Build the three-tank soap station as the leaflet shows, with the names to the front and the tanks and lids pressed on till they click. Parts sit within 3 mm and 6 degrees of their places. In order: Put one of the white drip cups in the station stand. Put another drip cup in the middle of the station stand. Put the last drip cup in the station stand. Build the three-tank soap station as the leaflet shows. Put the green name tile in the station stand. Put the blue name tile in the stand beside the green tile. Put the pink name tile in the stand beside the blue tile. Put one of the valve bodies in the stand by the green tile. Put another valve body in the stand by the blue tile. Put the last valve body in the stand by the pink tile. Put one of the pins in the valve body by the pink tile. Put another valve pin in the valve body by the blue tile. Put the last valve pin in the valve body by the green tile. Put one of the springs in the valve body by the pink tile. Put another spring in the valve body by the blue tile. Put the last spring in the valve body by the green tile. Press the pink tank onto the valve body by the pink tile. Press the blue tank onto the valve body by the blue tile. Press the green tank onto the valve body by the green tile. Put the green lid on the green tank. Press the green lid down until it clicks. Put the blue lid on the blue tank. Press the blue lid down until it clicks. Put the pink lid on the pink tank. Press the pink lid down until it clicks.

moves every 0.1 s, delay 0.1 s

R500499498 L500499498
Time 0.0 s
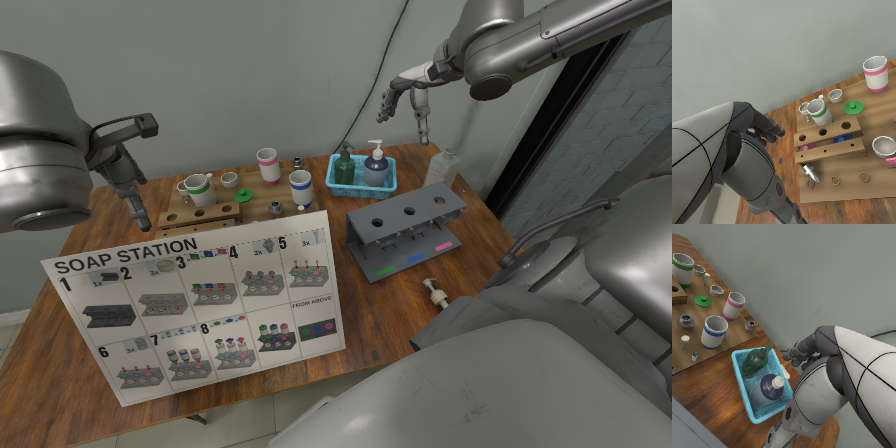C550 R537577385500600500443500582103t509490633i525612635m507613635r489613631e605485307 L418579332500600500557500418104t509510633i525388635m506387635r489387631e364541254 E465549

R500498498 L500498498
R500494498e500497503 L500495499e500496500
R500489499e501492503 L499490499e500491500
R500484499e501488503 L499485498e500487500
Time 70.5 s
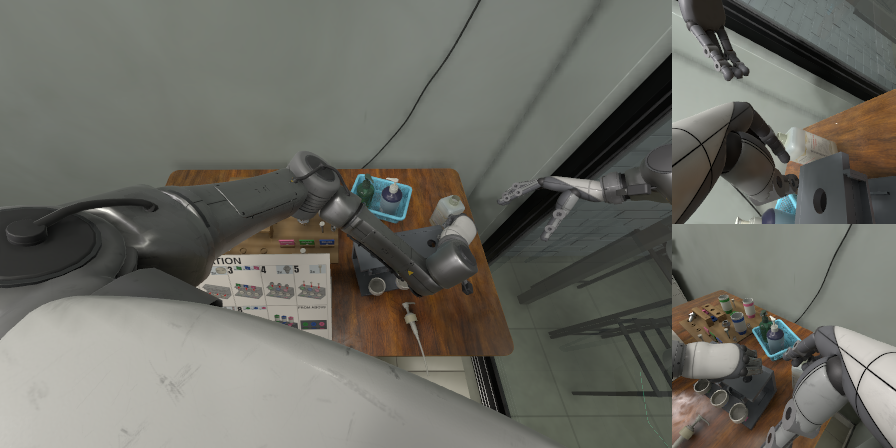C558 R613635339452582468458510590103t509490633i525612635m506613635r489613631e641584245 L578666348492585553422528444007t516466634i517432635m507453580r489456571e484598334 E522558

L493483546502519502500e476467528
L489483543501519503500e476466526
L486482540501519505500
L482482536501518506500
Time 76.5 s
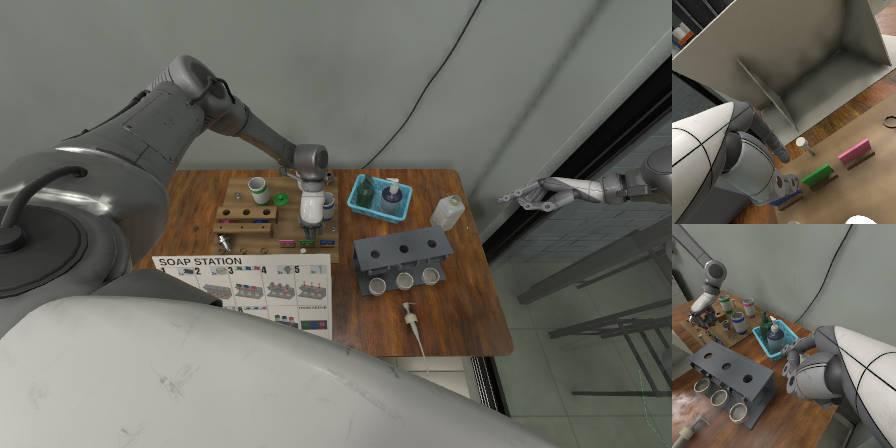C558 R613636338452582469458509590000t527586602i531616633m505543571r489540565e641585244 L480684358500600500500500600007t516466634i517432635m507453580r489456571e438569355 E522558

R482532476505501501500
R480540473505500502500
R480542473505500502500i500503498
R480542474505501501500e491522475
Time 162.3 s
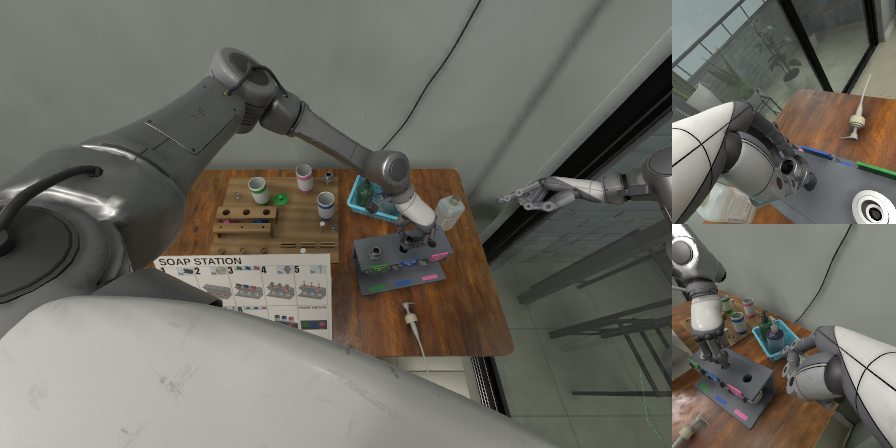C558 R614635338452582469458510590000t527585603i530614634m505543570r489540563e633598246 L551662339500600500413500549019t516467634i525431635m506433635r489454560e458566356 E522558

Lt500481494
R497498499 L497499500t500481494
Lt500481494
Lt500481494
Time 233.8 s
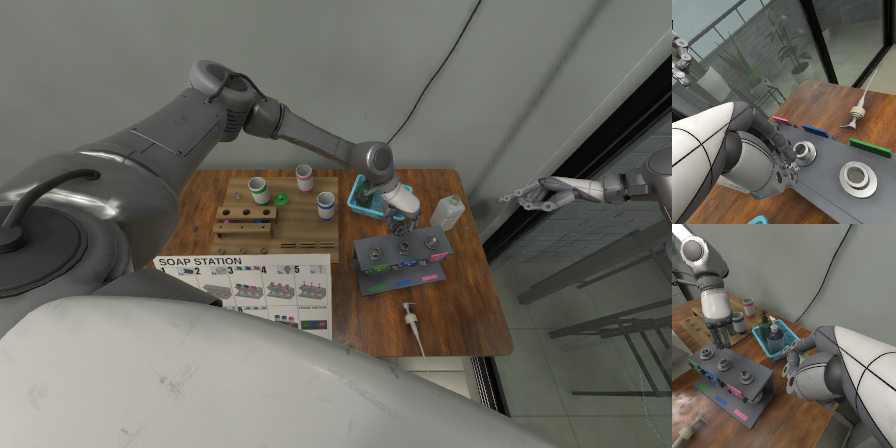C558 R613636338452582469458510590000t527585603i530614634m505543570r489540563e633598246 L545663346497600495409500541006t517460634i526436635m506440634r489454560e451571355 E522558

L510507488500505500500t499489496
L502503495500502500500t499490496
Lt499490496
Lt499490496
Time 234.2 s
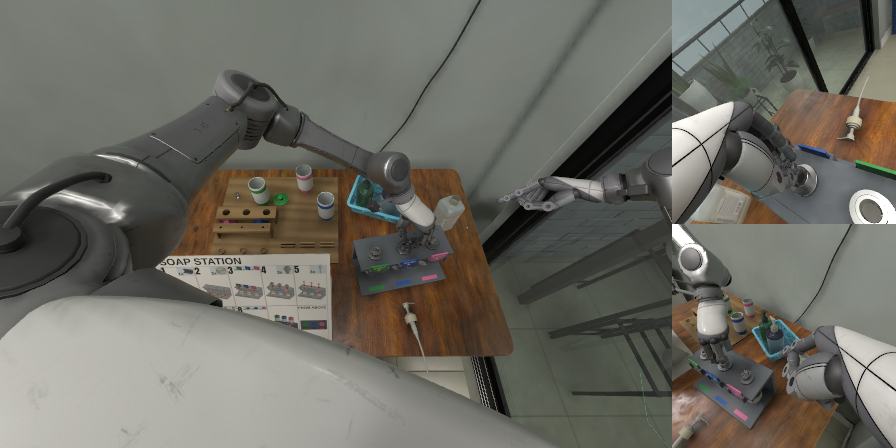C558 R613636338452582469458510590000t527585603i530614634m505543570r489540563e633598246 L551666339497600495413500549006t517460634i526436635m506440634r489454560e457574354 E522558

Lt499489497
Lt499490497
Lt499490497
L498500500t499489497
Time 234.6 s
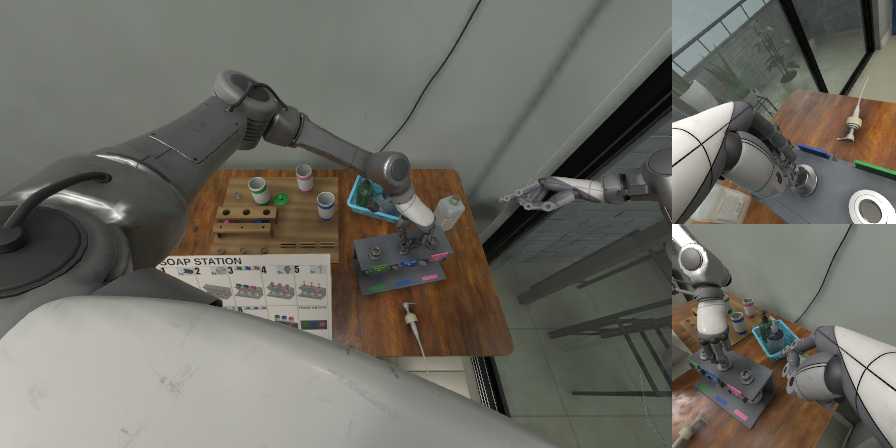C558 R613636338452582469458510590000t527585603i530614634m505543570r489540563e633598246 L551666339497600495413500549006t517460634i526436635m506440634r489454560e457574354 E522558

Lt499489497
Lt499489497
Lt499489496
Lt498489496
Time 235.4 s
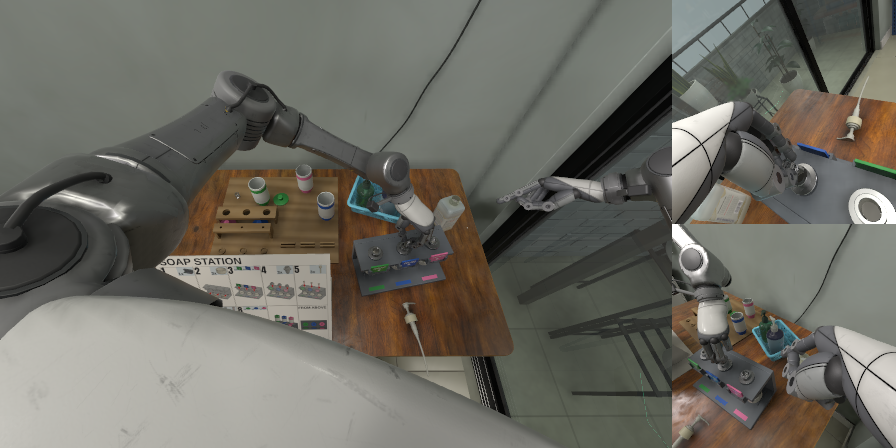C558 R613636338452582469458510590000t527585603i530614634m505543570r489540563e633598246 L551666340498600495413500549006t517460634i526436635m506440634r489454560e457574354 E522558

L497506501t498490497
L498507500t498489497
L499506499t498493498i498506498m500501499
Lt498493498
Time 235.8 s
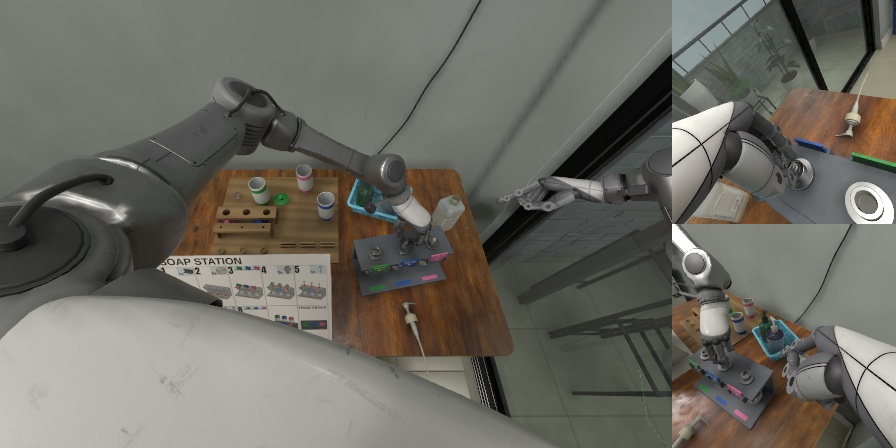C558 R614636338452582469458510590000t527585603i530614634m505543570r489540563e633598246 L550669340498600495413501549007t517461634i526436635m507439634r489454560e456577353 E522558

L499501499t498493497
Lt498493498
L498499499t498493498m500501500
Lt498495499i499505499
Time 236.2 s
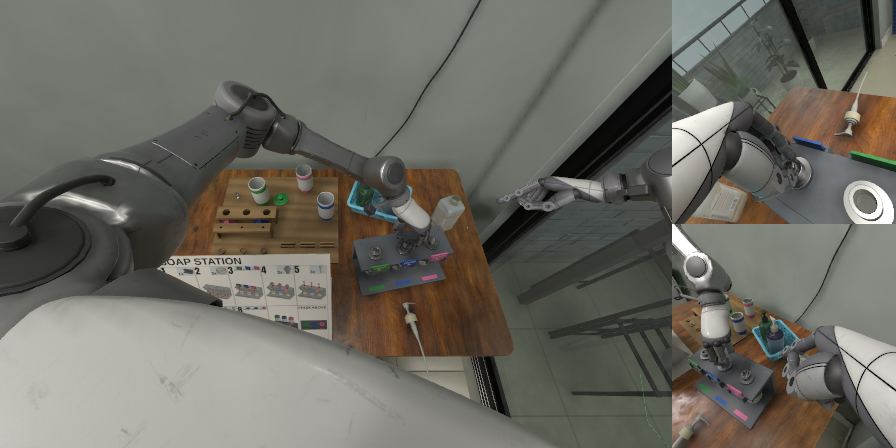C558 R613636338452582469458510590000t527585603i530614634m505543570r489540563e633598246 L550670340498600495413501549007t517461634i526436635m507439634r489454560e456578352 E522558

Lt499498500i500502500
Lt500500499i500499500m500500499
Lt500500499m500499500
Lt500501500m500498500
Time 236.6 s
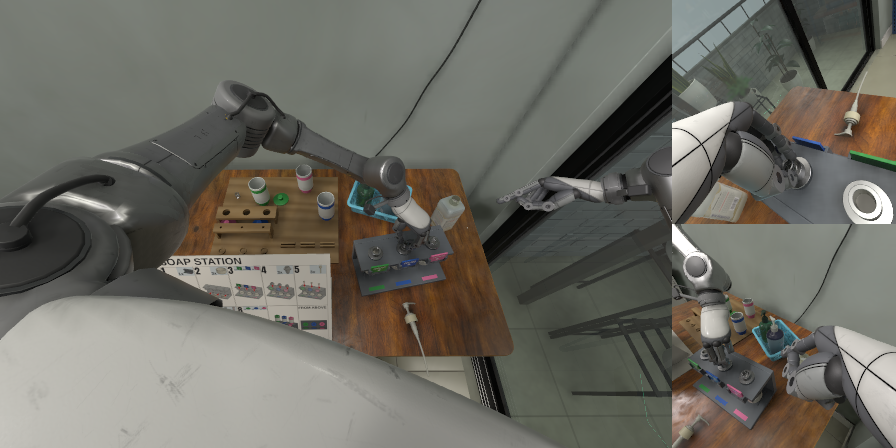C558 R613636338452582469458510590000t527585603i530614634m505543570r489540563e633598246 L550670340498600495413501549008t516462634i526435636m507439634r489454560e456578353 E522558

Lt500501500i500499500m500498500
Lt499503500i500497500m500496500
Lt499507500i500493500m500491500r500501503
Lt499508500i500493500m500491501r500501506
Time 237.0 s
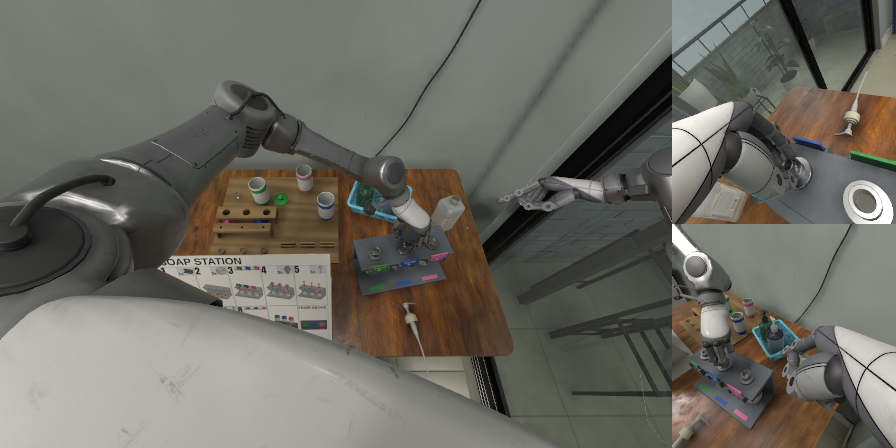C558 R613636338452582469458510590000t527585603i530614634m505543570r489540563e633598246 L550670340498600495413501549012t516464634i526433636m507437634r489454560e456577353 E522558

Li500496500m500493501r500501506
Lr500501506
Lr500501505
Lr500501504
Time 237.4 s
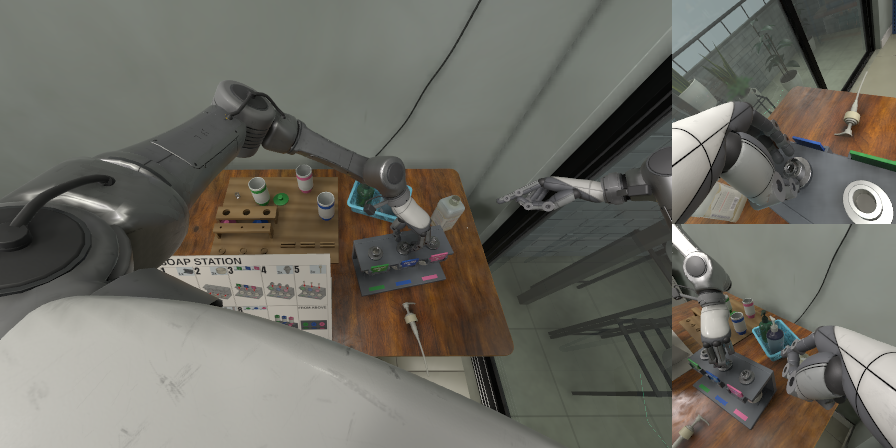C558 R613636338452582469458510590000t527585603i530614634m505543570r489540563e633598246 L550670340498600495413501549028t515471634i526427635m507427635r489455567e456577353 E522558

L499498499r500501503
L499496499
L497489500500497500500
L492483503500494500500
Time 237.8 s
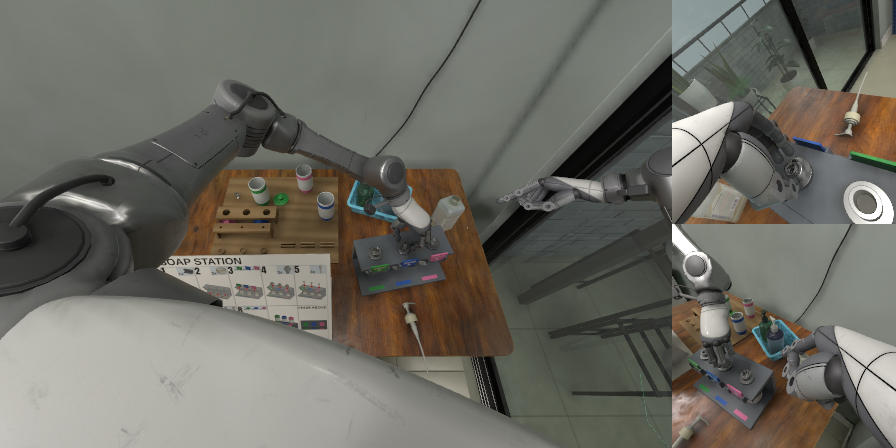C558 R613636338452582469458510590000t527585603i530614634m505543570r489540563e633598246 L550669340498600495413501549028t515472634i526427635m507427635r489457571e456577353 E522558

L476486510501491500500
L460493518501489499500
L449499523500488499500
L447501524500488500500
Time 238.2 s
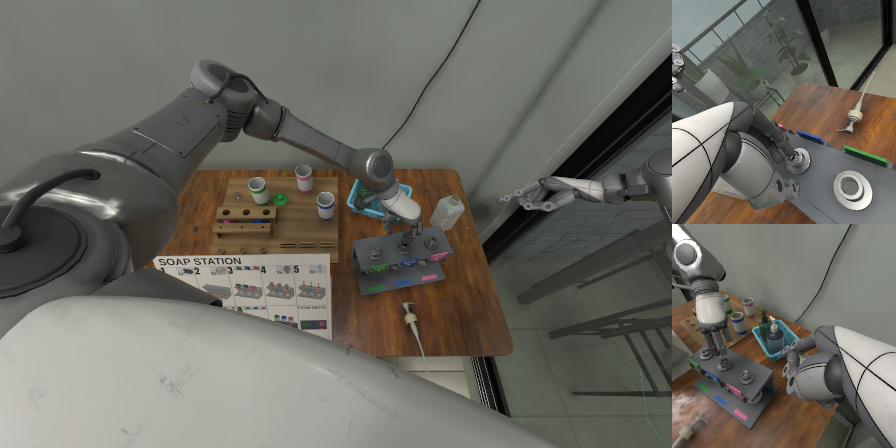C558 R613636338452582469458510590000t527585603i530614634m505543570r489540563e632598246 L541664345499600496407500538028t515472634i526427635m507427635r489457571e446570355 E522558

L448502523500488501500
L450503523500488501500
L450503523500487500500
L449503523500487500500
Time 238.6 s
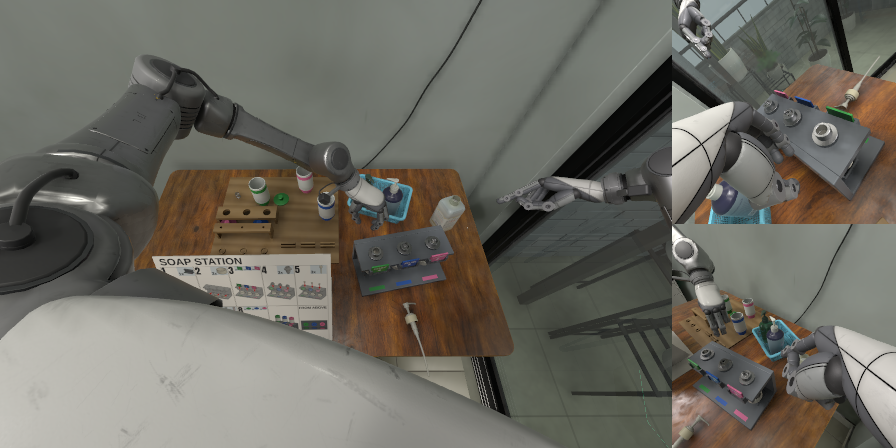C558 R614635338452582469458510590000t527585603i530614634m505543570r489540563e633598246 L520665355499600496402500520028t515472634i526427635m507427635r489457571e426568353 E522558

L449503523500487500500
L449503524501487501500
L449503524501487501500
L450503523501487500500
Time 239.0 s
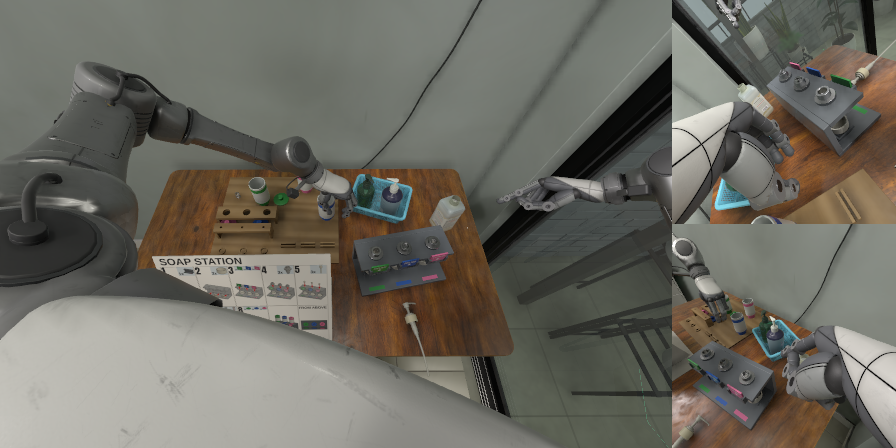C558 R614635338452582469458510590000t527585603i530614634m505543570r489540563e633598246 L499667366500600496400500501028t515472634i526427635m507427635r489457571e408567347 E522558

L450503523501486500500
L450503523501486500500
L450503523500487500500
L450503523500487501500
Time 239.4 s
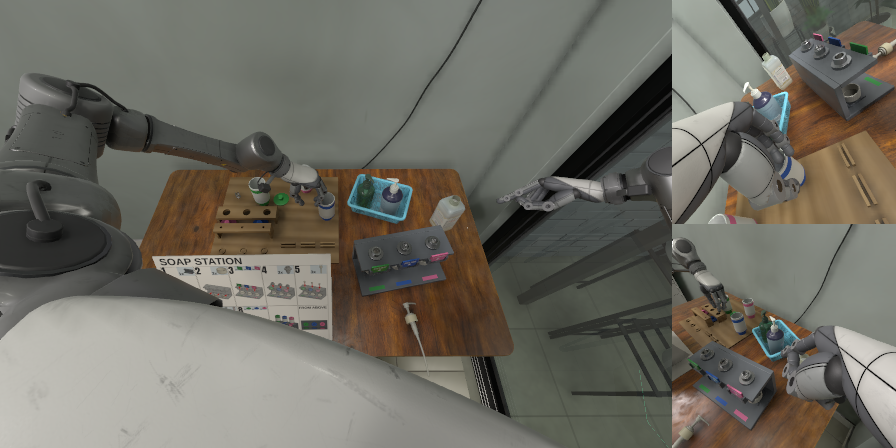C558 R614635338452582469458510590000t527585603i530614634m505543570r489540563e633598246 L477668376501600497402500481028t515472634i526427635m507427635r489457571e394567338 E522558

L450503523501487501500
L450502523501487500500
L450502523501486500500
L450503523501486501500
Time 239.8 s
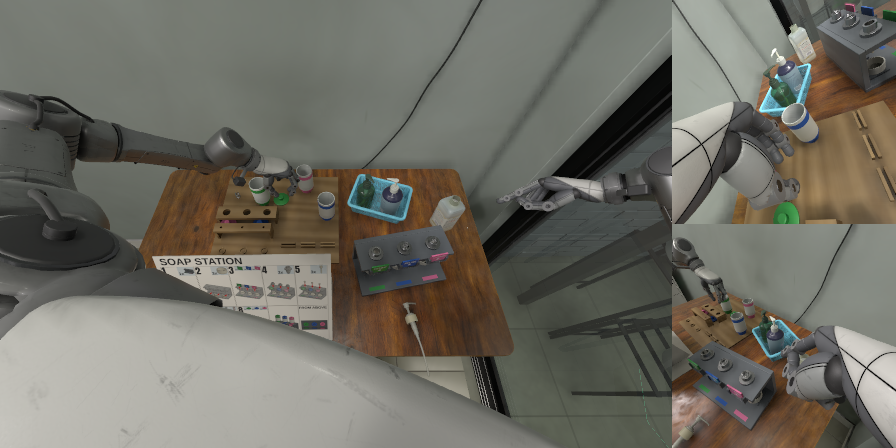C558 R614635339452582469458510590000t527585603i530614634m505543570r489540563e634598246 L456670387501600497407500463028t515472634i526427635m507427635r489457571e385568330 E522558

L450503523501487501500e490508486
L451503523501487501500
L451503522501487501500
L452503522502487501500
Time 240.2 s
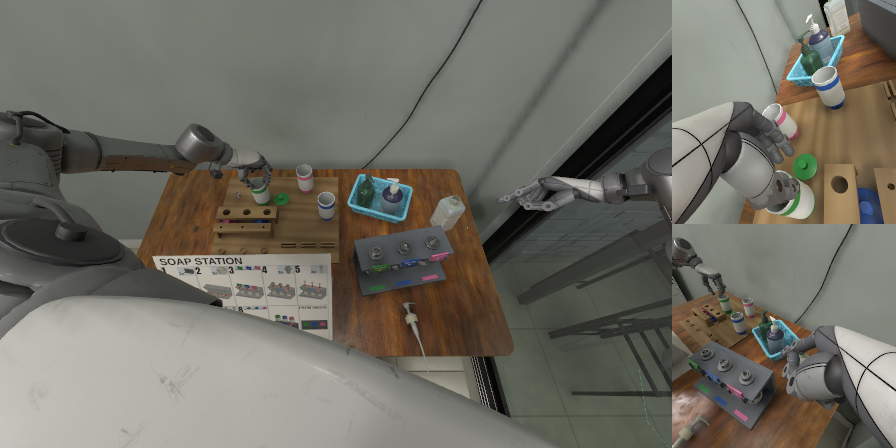C558 R614635339452582469458510590000t527585603i530614634m505543570r489540563e634598247 L434671397501600497417499445028t515472634i526427635m507427635r489457571e380571325 E522558

L453507522502486501500
L457513520501486501500
L465522517501486501500
L474529512501486501500
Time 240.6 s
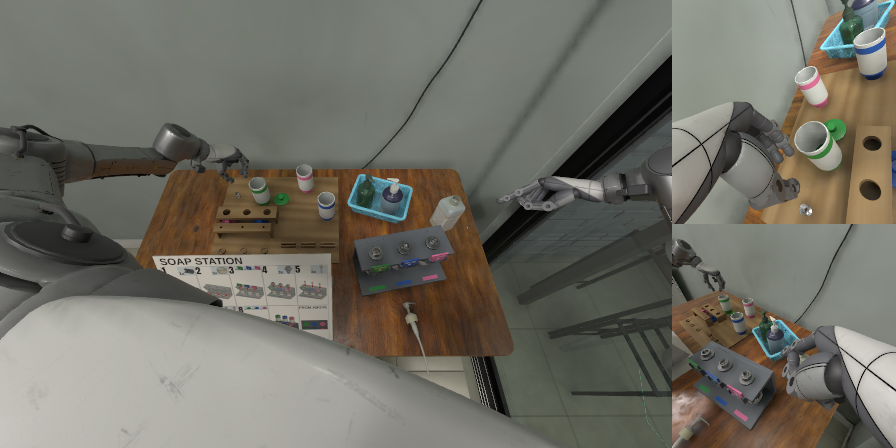C558 R614635339452582469458510590000t527585603i530614634m505543570r489540563e634598247 L414675407501600498429500429028t515472634i526427635m507427635r489457571e380576322 E522558

L485530507501487501500
L494525502501491501500
L500514499501495501500
hold
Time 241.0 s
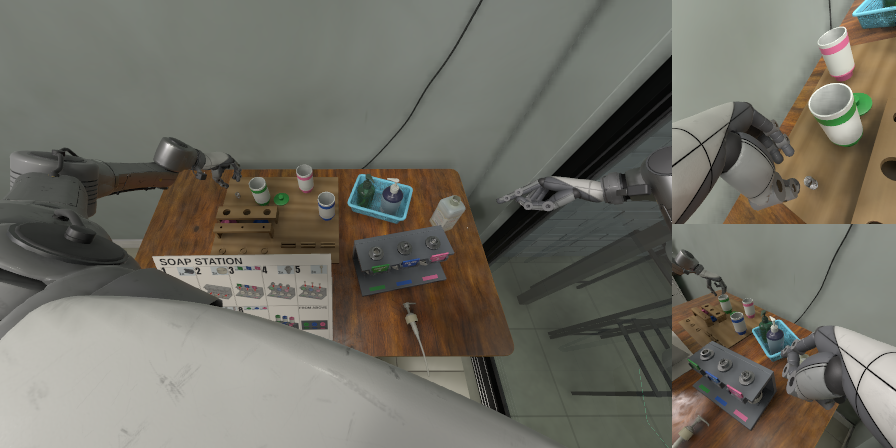C558 R614635339452582469458510590000t527585603i530614634m505543570r489540563e634598246 L406687411501600499442500418028t515472634i526427635m507427635r489457571e385587322 E522558

hold
L501499499
hold
hold
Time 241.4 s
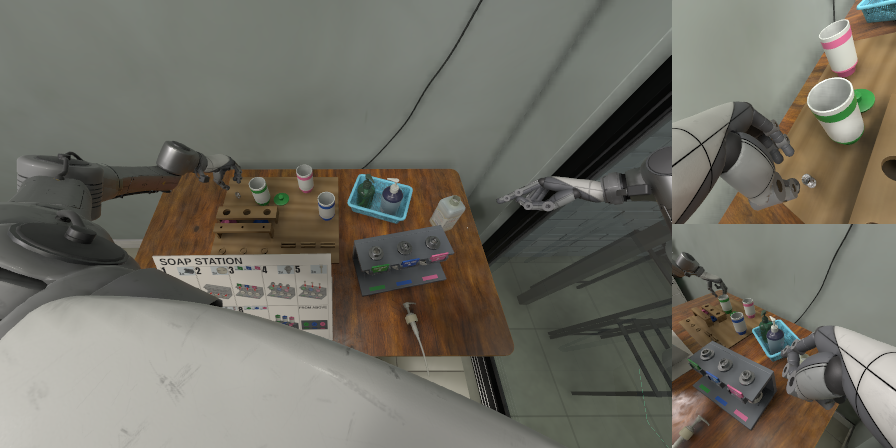C558 R614635339452582469458510590000t527585603i530614634m505543570r489540563e634598247 L406688411500600499444500417028t515472634i526427635m507427635r489457571e385588322 E522558

hold
hold
R501499498 L501498498
L502497498
hold
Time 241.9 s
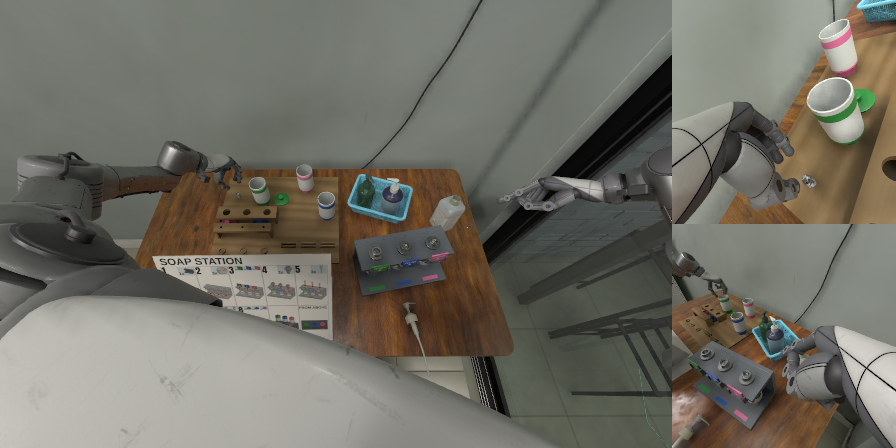C558 R614635339452582469458510590000t527585603i530614634m505543570r489540563e634598247 L407688411500600499444500417028t515472634i526427635m507427635r489457571e385588322 E522558

R501500498
hold
hold
L500511499501500500500
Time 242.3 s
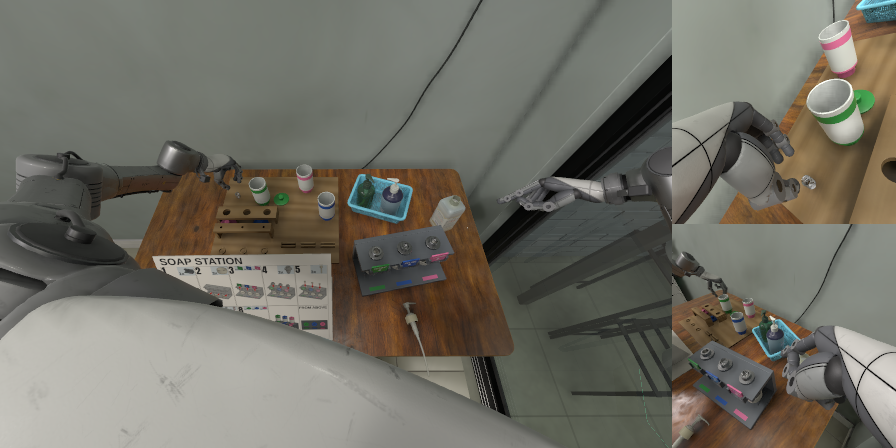C558 R614636338452582469458510590000t527585603i530614634m505543570r489540563e634598246 L407688411500600499444500417028t515472634i526427635m507427635r489457571e385587322 E522558

L500523499
L500528498
L500525499
L501520499
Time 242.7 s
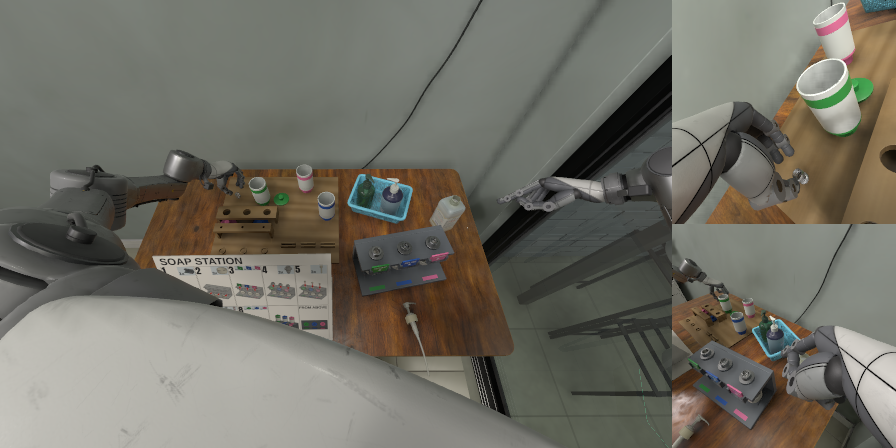C558 R614636338452582469458510590000t527585603i530614634m505543570r489540563e634598246 L406697411501600500444500417028t515472634i526427635m507427635r489457571e391596322 E522558

L501513499
L501506498
hold
hold
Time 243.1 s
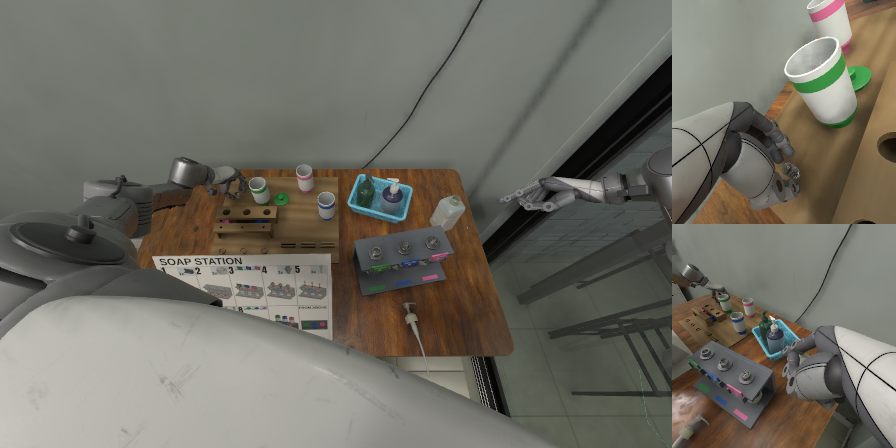C558 R614636338452582469458510590000t527585603i530614634m505543570r489540563e634598246 L407703411501600500444500417028t515472634i526427635m507427635r489457571e399603322 E522558

hold
Lt500498500i499504500m500503500
Lt501495500i499507500m500507500
Lt501491501i500510500m500510500
Lt501491501i500506500m500505500
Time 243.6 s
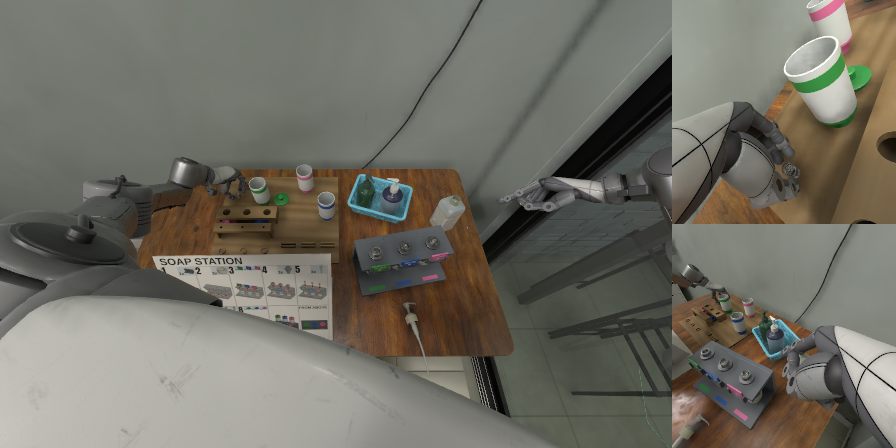C558 R614636338452582469458510590000t527585603i530614634m505543570r489540563e634598246 L407703411500600500444500417023t515470634i525430636m507430635r489457571e399603322 E522558

Lt500497500i500505500m500505500
Lt501497500
Lt500496498i499503499m500502499r500500499
Lt501490497i499504498m500502498r500500497
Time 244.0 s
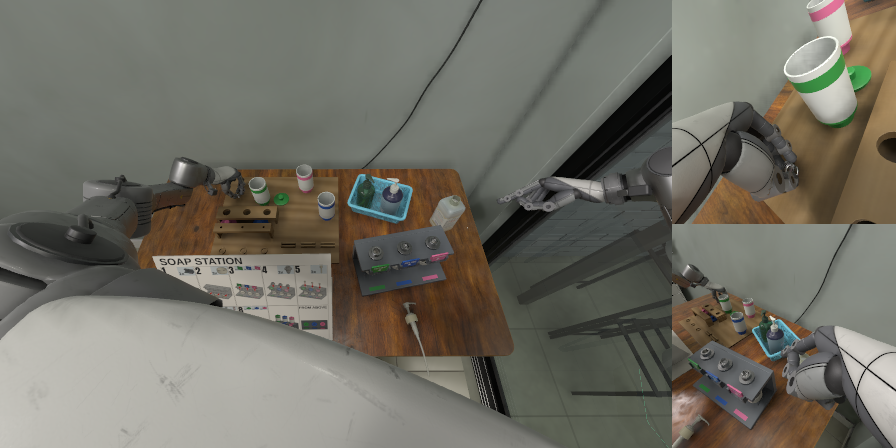C558 R614636338452582469458510590000t527585603i530614634m505543570r489540563e634598246 L407703411500600500444500417011t516464635i526437636m507437636r489457571e399603322 E522558

L500492498t501489497i499504498m500503498
L500481498500502500500t501490497i499505498r500500497
L500466498500505500500t500490497i499506498m500504498r500500497
L500454498500509500500t501489497i499507498m499505498r500500497
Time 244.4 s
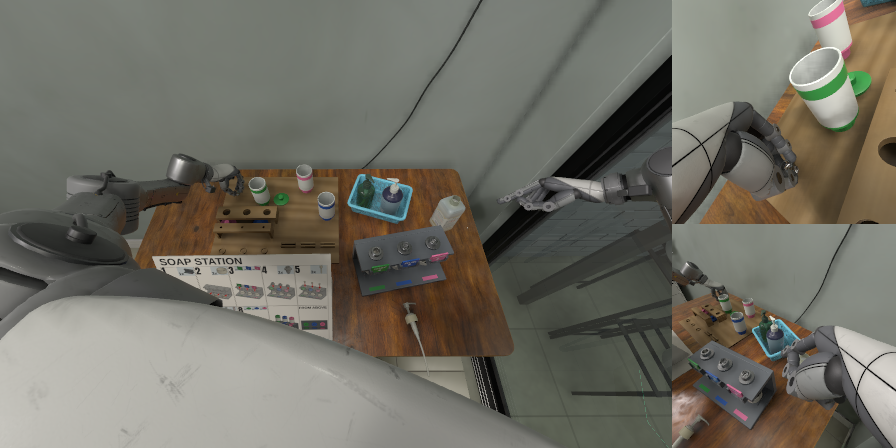C558 R614636338452582469458510590000t527585603i530614634m505543570r489540563e634598246 L407698411500600500442500418008t517462634i525437635m507437635r489457568e395599322 E522558

L502446497500512500500t501488496i499508498m499506498r500500497
L508444494500514499500t501488496r500499497
L518449488500515499500t500488496r500499497
L529458481499516499500t500488496r500499497
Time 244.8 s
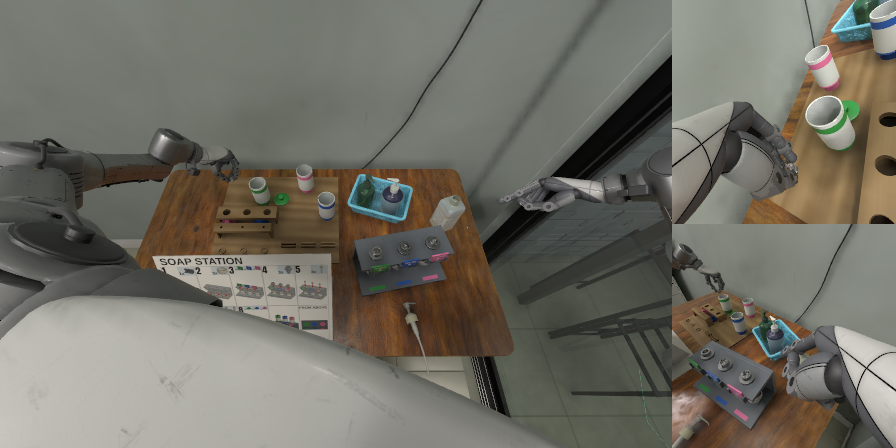C558 R614636338452582469458510590000t527585603i530614634m505543570r489540563e634598246 L409676410500600501429501430007t517461634i526438636m506438635r489456564e382581322 E522558

L538470475499516499500t500488496i498507497
L544482472499515499500t500489496r500499498
L547492471499514500500t500489497
L549496470499513500500t500489497r500499499
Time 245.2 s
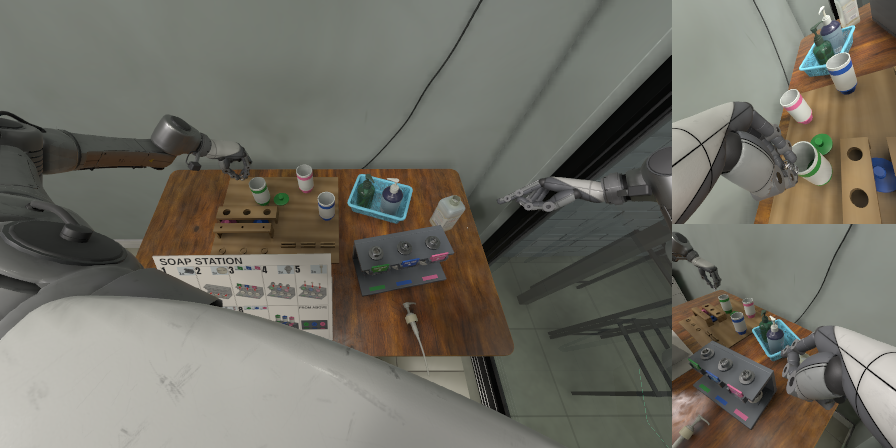C558 R614636338452582469458510590000t527585603i530614634m505543570r489540563e634598247 L425666400500600501415500447007t517461634i526438635m506438635r489455561e376568322 E522558

L550497470500513499500t500488496r499499499
L550497469500513499500t500488496
L549498469499513499500t500488496
L549497470499513499500t500488496
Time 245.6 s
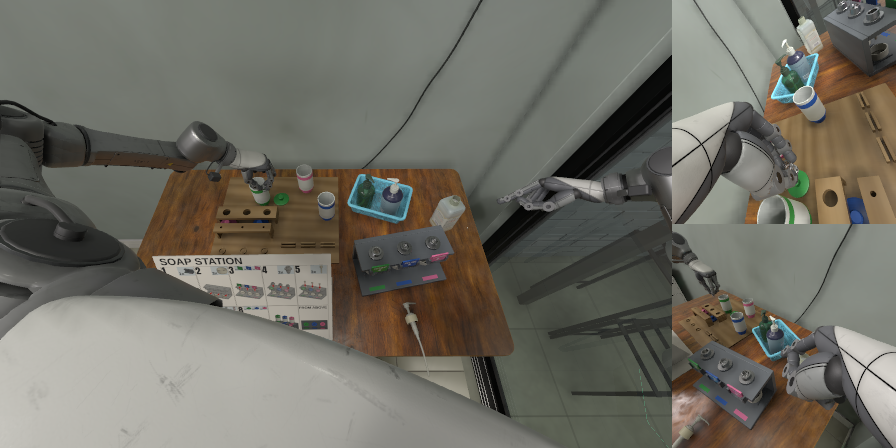C558 R614636338452582469458510590000t527585603i530614634m505543570r489540563e634598246 L445665387500600501407500464007t517461634i526438635m506438635r488454560e378565324 E522558

L549498470499513500500t499488496
L549497470500513500500t499488496
L549497470500513499500t499488496
L548497469499513500500t499488496
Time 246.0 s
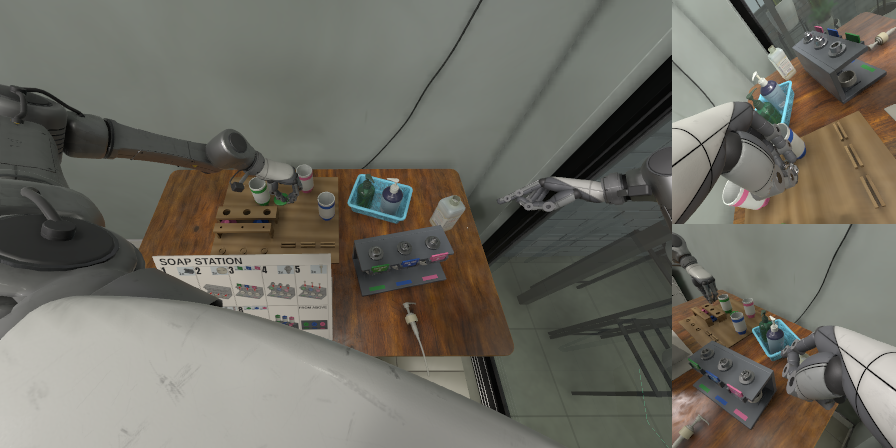C558 R614636338452582469458510590000t527585603i530614634m505543570r489540563e634598246 L466665375500600501402500482007t517461634i526438635m506438635r488454560e384564331 E522558

L548498469499512500500t499488496
L548497470500512500500t499488496
L548497470500513500500t499488496e532505521
L548497470499513500500t499488496e536506521
